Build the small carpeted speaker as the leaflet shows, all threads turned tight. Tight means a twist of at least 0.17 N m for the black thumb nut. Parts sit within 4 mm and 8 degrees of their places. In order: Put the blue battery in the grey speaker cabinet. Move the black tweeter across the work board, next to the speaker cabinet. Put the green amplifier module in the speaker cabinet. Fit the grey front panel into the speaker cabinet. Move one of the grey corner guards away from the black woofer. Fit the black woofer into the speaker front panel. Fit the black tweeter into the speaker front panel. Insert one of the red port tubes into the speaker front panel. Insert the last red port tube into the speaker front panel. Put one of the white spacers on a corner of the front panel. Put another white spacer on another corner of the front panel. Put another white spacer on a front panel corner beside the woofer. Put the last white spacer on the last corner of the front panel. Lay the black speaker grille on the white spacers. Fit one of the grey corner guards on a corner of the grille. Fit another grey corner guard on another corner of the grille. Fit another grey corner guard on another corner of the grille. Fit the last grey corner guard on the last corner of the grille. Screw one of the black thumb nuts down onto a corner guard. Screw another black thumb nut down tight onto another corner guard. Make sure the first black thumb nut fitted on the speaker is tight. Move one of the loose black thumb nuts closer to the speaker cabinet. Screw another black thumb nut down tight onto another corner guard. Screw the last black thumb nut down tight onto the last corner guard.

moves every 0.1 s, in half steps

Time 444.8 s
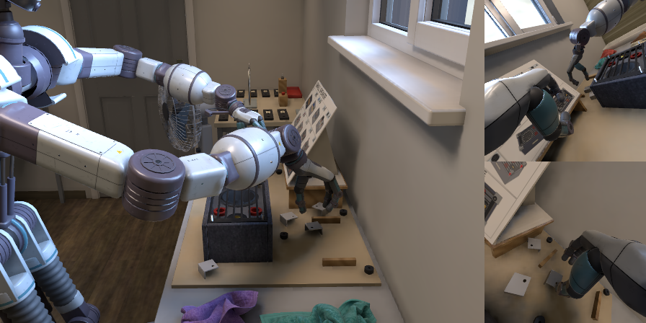C522 R548662557500600500597500525058t521519653i533597655m509597655e450600460 L508642634531588464441547566014t524466633i526417635m509445592e378576711

hold
R500500498 L500500498
R500500498
hold
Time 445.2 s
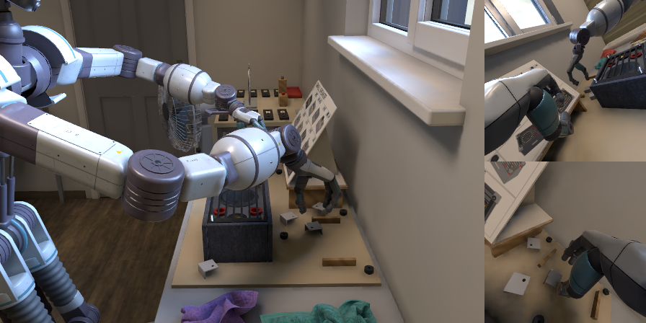C522 R548662556500600500597500525058t521519653i533597655m509597655e450600460 L508642634531588464441547566014t524466633i526417635m509445592e379576710

hold
R496520501
R494542500500502500500
R496556501 L500502500
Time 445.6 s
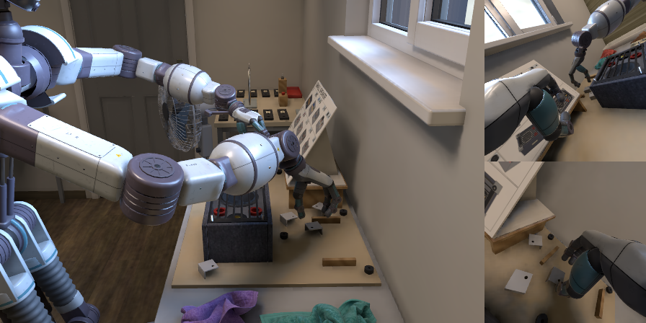C522 R547668556499600500597501524058t521519653i533597655m509597655e449602461 L508642633531588464441547566014t524466633i526417635m509445592e379576710

R500552502e494520507
R500546502e495516505
R498540500e495516505
R498524501e495512503
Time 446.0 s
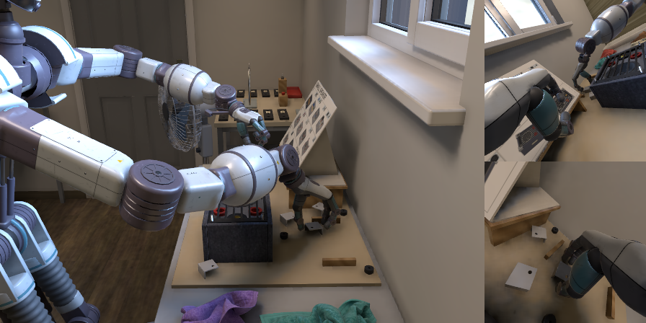C522 R548677556500600500597500524058t521519653i533597655m509597655e448606462 L508642634531588464441547566014t524466633i526417635m509445592e379576710

Re498502501
hold
hold
hold
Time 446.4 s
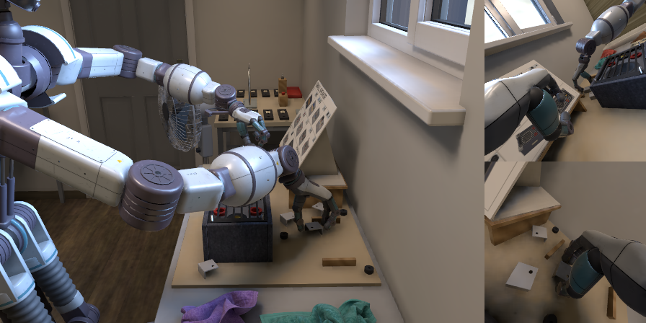C522 R547677557500600500597500524058t521519653i533597655m509597655e448606462 L508642634531588464441547566014t524466633i526417635m509445592e379576710

hold
R502500500
R501500502
hold
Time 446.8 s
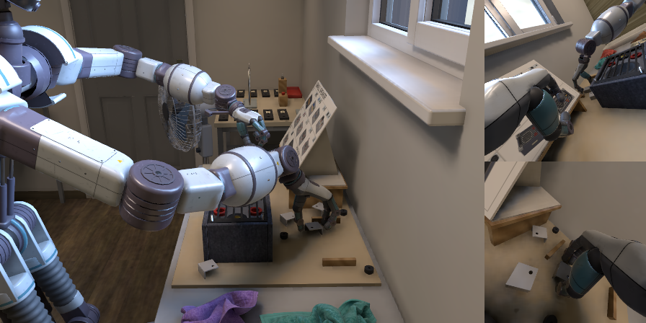C522 R548677557500600500597500524058t521519653i533597655m509597655e448606463 L508642633531588464441547566014t524466633i526417635m509445592e379576710

hold
hold
Rt500505500i500496500m500496500
Rt500507500i500495500m500495500
Ri500494500m500495500
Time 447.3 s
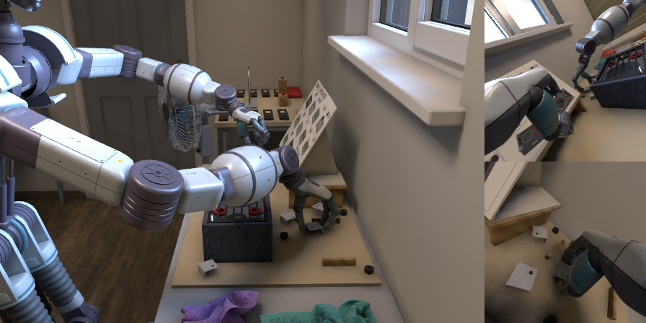C522 R548677557500600500597500524049t521524653i533593655m509593655e448606463 L508642633531588464441547566014t524466633i526417635m509445592e379576710

Rt500504500i500494500m500495500
Rt500503500i500494500m500495500
Rt500503500i500494500m500495500
Rt500503500i500494500m500495500
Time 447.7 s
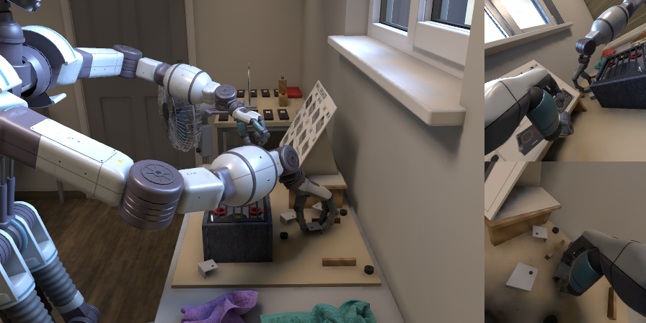C522 R548677557500600500597500524040t521527653i533587655m509588655e448606463 L508642634531588464441547566014t524466633i526417635m509445592e379576710

Rt500499500i500499500m500494500
Rt500504499i500497499m500498499
Rt501512498i500494498m500496498
R500496500t502520496i499491498m500494497
